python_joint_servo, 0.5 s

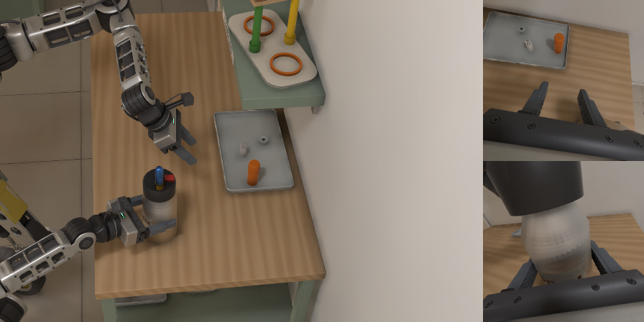R joints 38 19 -56 93 -147 20 8, 544 81 78, 62 77 -17, 78 -63 0, 81. L joints 106 40 -105 100 -114 80 86, 561 216 162, 52 24 -82, 39 -92 -1, 52. Torso joints 326. Camera 998 -905 1475, -18 64 -74, 94 34 7
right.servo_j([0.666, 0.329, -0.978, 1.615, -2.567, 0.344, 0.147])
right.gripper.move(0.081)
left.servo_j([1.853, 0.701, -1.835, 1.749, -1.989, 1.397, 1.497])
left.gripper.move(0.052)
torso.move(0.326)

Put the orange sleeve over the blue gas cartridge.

right.servo_j([0.669, 0.329, -0.979, 1.616, -2.566, 0.348, 0.148])
right.gripper.move(0.071)
left.servo_j([1.718, 0.742, -1.862, 1.376, -1.912, 1.036, 0.979])
left.gripper.move(0.053)
